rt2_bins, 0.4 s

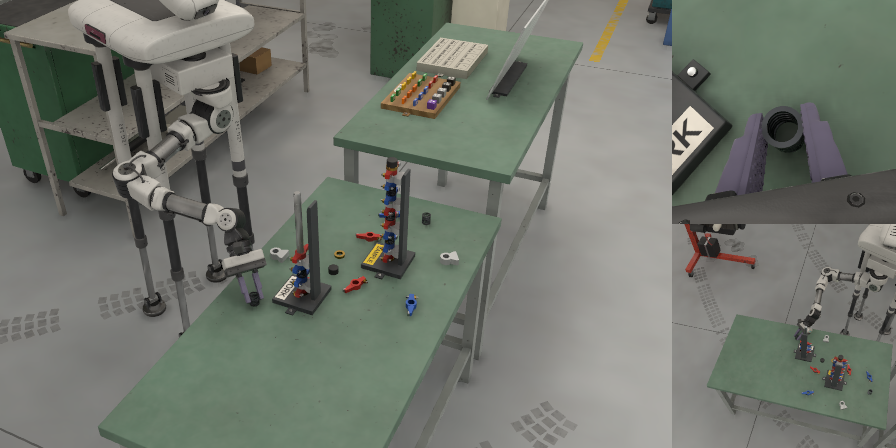R 804 -281 26, 67 -22 -71, -31 -95 0, 26. Base. Camera 2112 -1123 1354, -61 54 -58, 67 74 -2

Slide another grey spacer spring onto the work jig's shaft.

0 129 133 179 128 128 132 255 128 128 128
